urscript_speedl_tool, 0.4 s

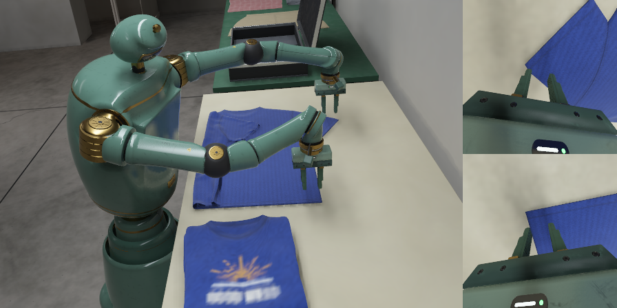R 165 817 1180, 1 100 -1, -100 1 1, 34. L 306 817 1675, 0 100 0, -100 0 2, 33. Base. Camera 864, -5 50 86, 100 9 0

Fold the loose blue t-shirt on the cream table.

speedl(in_tool([0.021, -0.001, 0.033, 0.00, 0.00, 0.00]), a=5) # right
rq_move(176) # right
speedl(in_tool([0.005, -0.009, 0.034, 0.00, 0.00, 0.00]), a=5) # left
rq_move(178) # left
set_base([0.000, 0.000, 0.000])
